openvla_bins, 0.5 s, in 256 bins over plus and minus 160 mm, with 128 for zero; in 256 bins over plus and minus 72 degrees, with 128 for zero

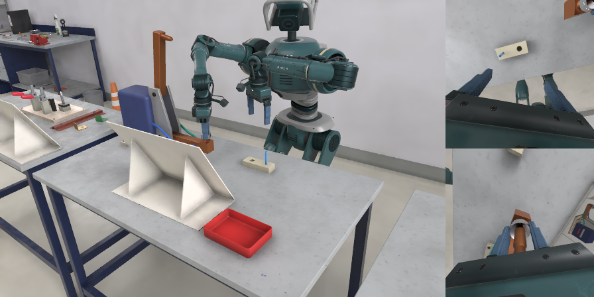R -65 -58 1467, 7 90 44, -8 44 -89, 38. L 137 -123 1407, 6 89 45, -42 -38 82, 110. Base. Camera 710, -6 -90 -44

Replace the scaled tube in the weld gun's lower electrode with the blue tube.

128 128 128 121 35 83 1 128 128 128 128 128 128 255 128 128 128
